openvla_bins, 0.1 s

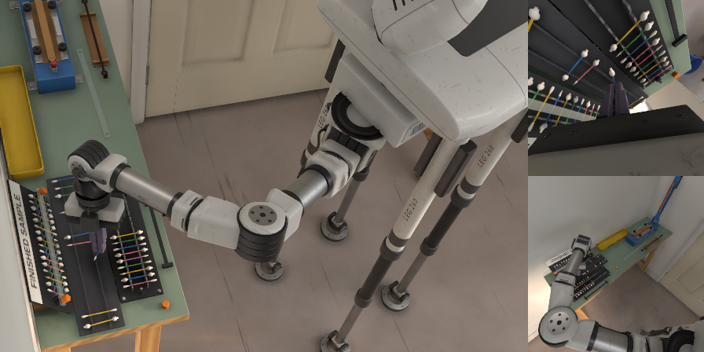R -346 146 1744, -4 79 62, 99 13 -11, 1. Camera 2441, 15 -54 -83

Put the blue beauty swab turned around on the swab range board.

132 123 132 127 95 102 1
